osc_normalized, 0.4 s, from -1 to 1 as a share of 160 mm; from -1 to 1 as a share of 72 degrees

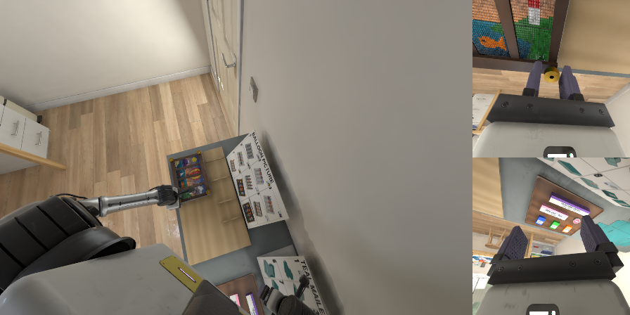R 74 -211 1077, -20 7 -98, -7 -100 -6, 94. L 132 348 877, 0 -1 -100, -68 -73 1, 33. Base. Camera 206 31 1795, 30 20 -93, 56 -83 0

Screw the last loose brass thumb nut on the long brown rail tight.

[0.000, 0.000, 0.000, 0.000, 0.000, 0.000, -1.00, 0.003, -0.002, 0.003, 0.003, 0.001, 0.674, 0.31, 0.000, 0.000, 0.000]
